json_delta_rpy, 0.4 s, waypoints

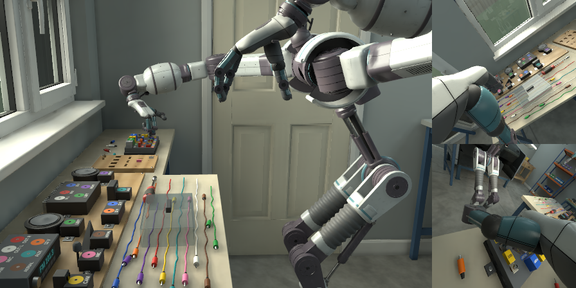R 767 -389 43, -3 0 -100, -65 76 2, 0, tips 116 60 78, 26 80 137, 9 54 93. L 361 583 369, 0 -1 -100, -100 0 0, 119, tips 22 14 152, 30 -130 154, 6 -130 154. Base. Camera 445 1503 487, 0 -97 -25, -100 0 0

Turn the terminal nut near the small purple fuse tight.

{"right": {"position": {"x": -5.9, "y": -10.2, "z": -1.3}, "rotation": {"roll": 0.8, "pitch": 0.0, "yaw": -47.2}, "thumb": {"thumb_x": -0.1, "thumb_y": 0.2, "thumb_z": 0.1}, "index": {"index_x": 0.9, "index_y": -4.4, "index_z": -1.3}, "middle": {"middle_x": 0.0, "middle_y": 0.0, "middle_z": 0.1}}, "left": {"position": {"x": 0.7, "y": -0.8, "z": 0.3}, "rotation": {"roll": 0.1, "pitch": 0.1, "yaw": 0.0}}, "base": {"forward": 0.1, "left": 0.0, "turn_left": 0.0}}
